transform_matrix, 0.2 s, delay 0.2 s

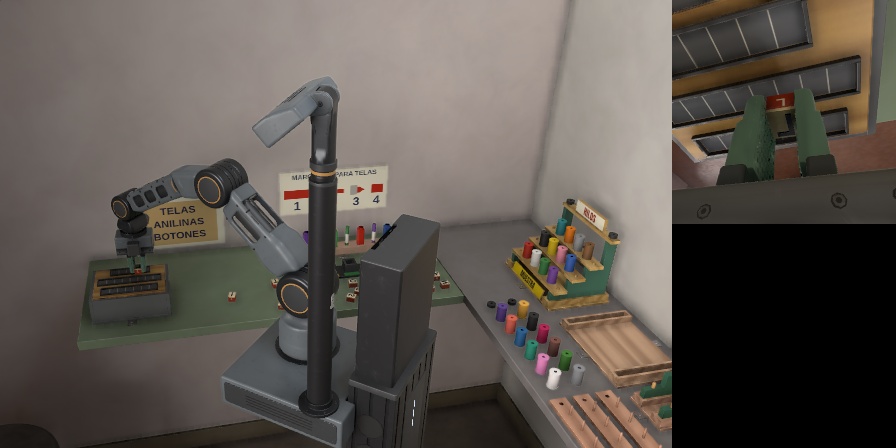R 606 -24 122, -1 0 -100, -80 -61 1, 18. Base. Camera -564 1139 1095, 39 -79 -47, -89 -45 3
matrix: 0.605 -0.796 -0.008 0.606 -0.796 -0.605 0.001 -0.024 -0.006 0.006 -1.000 0.122; gripper: 0.018
base: 0.000 0.000 0.000

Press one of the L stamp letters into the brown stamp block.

matrix: 0.646 -0.763 -0.008 0.616 -0.763 -0.646 0.009 -0.013 -0.012 0.000 -1.000 0.122; gripper: 0.000
